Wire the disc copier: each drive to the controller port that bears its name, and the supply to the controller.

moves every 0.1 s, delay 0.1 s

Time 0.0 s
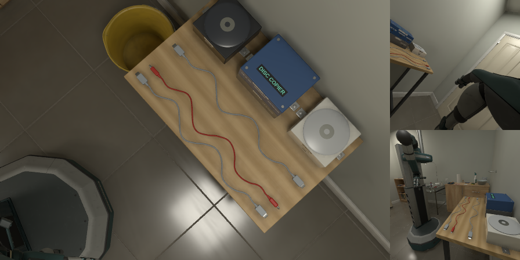C585 R432804201547588495586453482096t515488623i521606624m504606625e443708195

hold
Rm500498500
Ri498500500m500481499
Ri496500500m500456485
Ri495500500m501444462
Rm502458456
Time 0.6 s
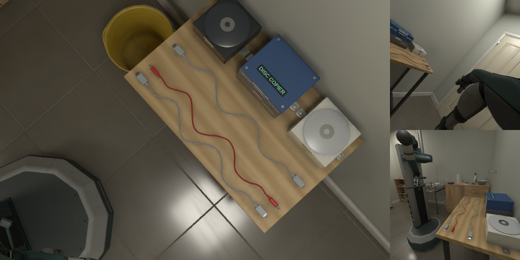C585 R432805201547588495586453482086t515488623i518605624m504574618e443708195

Ri498500500m502481468
hold
Rm501498493
Rm500500495
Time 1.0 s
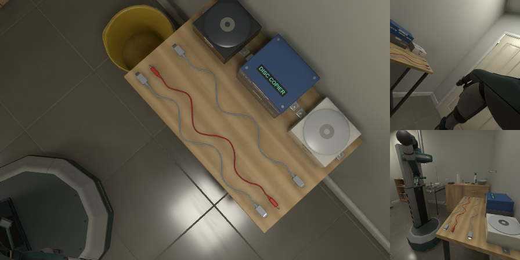C585 R432805201547588495586453482071t515488623i516605624m506543579e443708195

B503500500
B512500502
B524500503
B536500505
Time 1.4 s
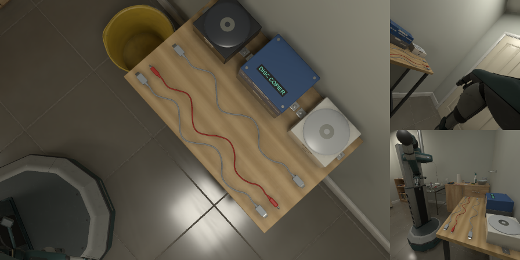C585 R434804203547588495586453483072t515488623i516605624m506544574e445708196

B546500506
B554500508
B561501509
B565501510
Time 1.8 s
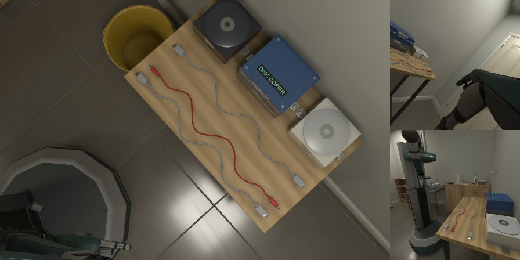C585 R453804213547588496587453484072t515488623i516605624m506544574e462708205

B567501508
B566500507
B564500508
B559501509
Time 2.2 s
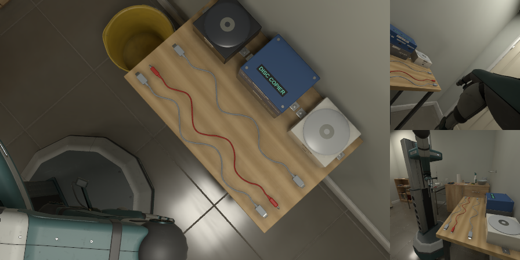C585 R479805227547588497587453486072t515488623i516605624m506544574e487708220

B553501509
B544500505
B533500502
B521500503
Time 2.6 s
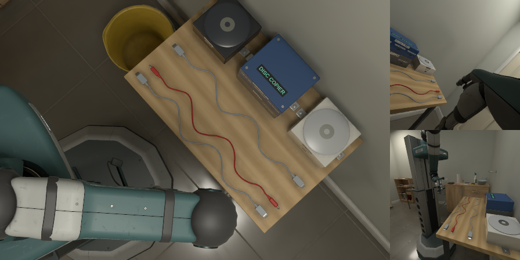C585 R498805239547588498587453488072t515488623i516605624m506544574e508708232

B509500502
B502500504
B499500510
B500500520
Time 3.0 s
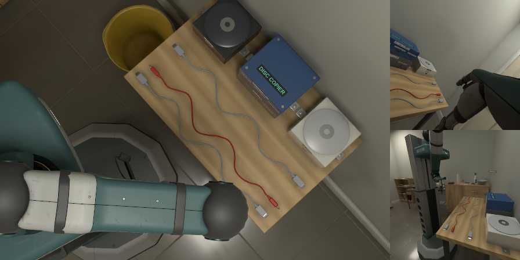C585 R500804241547588499587453489072t515488623i516605624m506544574e512708236

B500500529
B500500537
B500500544
B500500551
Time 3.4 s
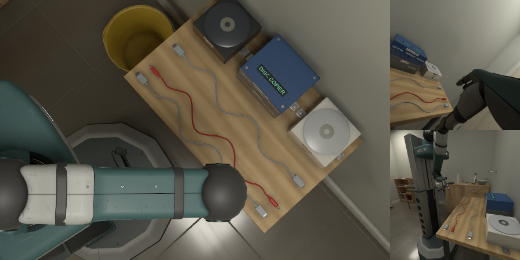C585 R500805249547588503588453497072t515488623i516605624m506544574e512708243

R500500501 B500500558
B500500564
B500500570
B500500574
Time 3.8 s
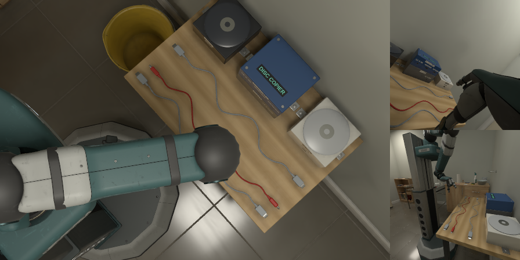C585 R496805263546588511587453513072t515488623i516605624m506544574e510708259

B500500577
B500500580
B500500583
B500500585
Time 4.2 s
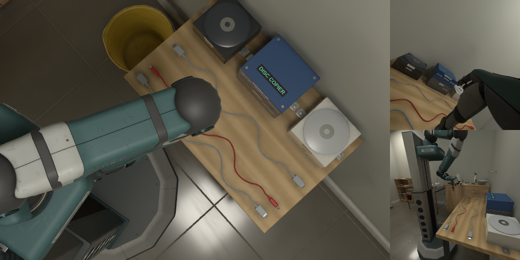C585 R488805281542588522582453533072t515488623i516605624m506544574e502708280

B500500585
B500500584
B500500583
B500500581
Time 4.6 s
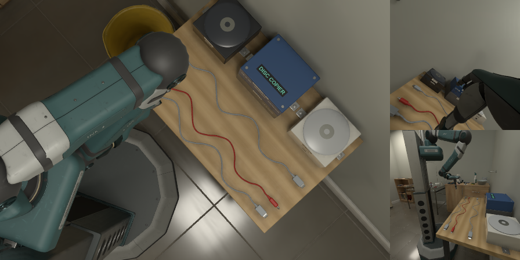C585 R474805297535588531571453552072t515488623i516605624m506544574e488708300

B500500578
B500500574
B500500569
B500500564
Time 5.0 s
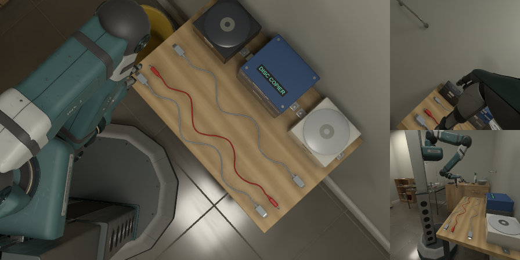C585 R459805309527588539558453567072t515488623i516605624m506544574e472708315

B500500557
B500500551
B500500543
B500500536
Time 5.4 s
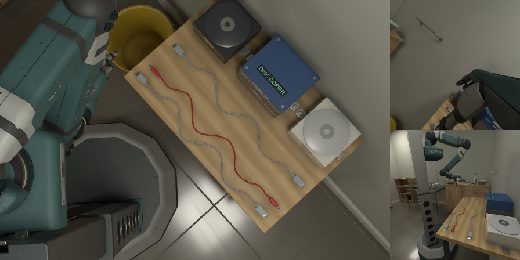C585 R446805315521588543546453575072t515488623i516605624m506544574e457708323

B500500528
B500500520
R500500500 B500500510
R501500500
